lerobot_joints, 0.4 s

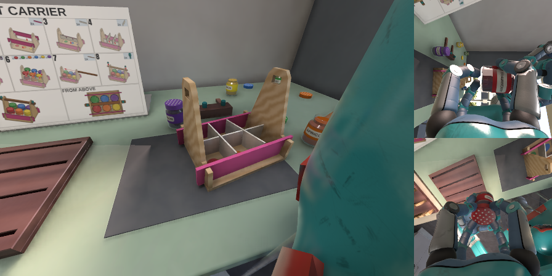R joints 128 38 -93 95 -51 78 84, 388 -19 277, 1 4 -100, -99 15 0, 35, tips 0 -22 122, 24 0 121, 0 26 123, -25 0 122. L joints 30 24 -27 124 78 -44 -160, 388 -20 216, 17 -99 -1, 70 11 71, 39, tips 0 38 123, 14 0 117, 0 -15 116, -39 0 122. Torso joints 395. Base. Head -49 38. Camera 134 -65 183, 52 -60 -61, -75 -66 0
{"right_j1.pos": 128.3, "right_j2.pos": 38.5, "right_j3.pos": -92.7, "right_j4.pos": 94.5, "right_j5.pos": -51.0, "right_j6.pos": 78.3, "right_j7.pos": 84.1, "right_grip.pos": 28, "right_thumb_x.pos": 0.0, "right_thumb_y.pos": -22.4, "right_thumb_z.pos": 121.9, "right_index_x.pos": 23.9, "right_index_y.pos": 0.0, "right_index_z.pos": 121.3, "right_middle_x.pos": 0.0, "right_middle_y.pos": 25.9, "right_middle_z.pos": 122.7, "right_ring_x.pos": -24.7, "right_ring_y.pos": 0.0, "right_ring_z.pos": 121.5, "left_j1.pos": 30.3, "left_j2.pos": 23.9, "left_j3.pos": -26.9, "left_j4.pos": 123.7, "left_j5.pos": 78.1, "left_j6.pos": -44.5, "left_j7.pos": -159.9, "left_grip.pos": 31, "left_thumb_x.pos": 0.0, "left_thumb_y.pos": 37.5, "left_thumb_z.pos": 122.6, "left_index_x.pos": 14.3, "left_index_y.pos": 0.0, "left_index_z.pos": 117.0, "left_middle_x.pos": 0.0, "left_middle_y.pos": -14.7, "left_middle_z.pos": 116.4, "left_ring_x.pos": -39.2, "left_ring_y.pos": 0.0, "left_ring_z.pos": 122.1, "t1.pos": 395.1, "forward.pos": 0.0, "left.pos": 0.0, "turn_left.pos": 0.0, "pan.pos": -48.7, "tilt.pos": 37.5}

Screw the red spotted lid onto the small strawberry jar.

{"right_j1.pos": 127.9, "right_j2.pos": 38.4, "right_j3.pos": -92.2, "right_j4.pos": 94.3, "right_j5.pos": -51.1, "right_j6.pos": 79.0, "right_j7.pos": 82.0, "right_grip.pos": 16, "right_thumb_x.pos": 0.0, "right_thumb_y.pos": 8.9, "right_thumb_z.pos": 101.4, "right_index_x.pos": -17.1, "right_index_y.pos": 3.0, "right_index_z.pos": 89.3, "right_middle_x.pos": -1.0, "right_middle_y.pos": -19.2, "right_middle_z.pos": 86.6, "right_ring_x.pos": 18.3, "right_ring_y.pos": 3.0, "right_ring_z.pos": 87.5, "left_j1.pos": 29.9, "left_j2.pos": 23.7, "left_j3.pos": -26.8, "left_j4.pos": 124.1, "left_j5.pos": 77.0, "left_j6.pos": -44.3, "left_j7.pos": -159.2, "left_grip.pos": 71, "left_thumb_x.pos": 0.0, "left_thumb_y.pos": 54.6, "left_thumb_z.pos": 122.7, "left_index_x.pos": 49.1, "left_index_y.pos": 0.0, "left_index_z.pos": 122.7, "left_middle_x.pos": 0.0, "left_middle_y.pos": -49.2, "left_middle_z.pos": 122.7, "left_ring_x.pos": -61.7, "left_ring_y.pos": 0.0, "left_ring_z.pos": 122.3, "t1.pos": 395.2, "forward.pos": -0.2, "left.pos": 0.0, "turn_left.pos": 0.0, "pan.pos": -48.7, "tilt.pos": 37.5}
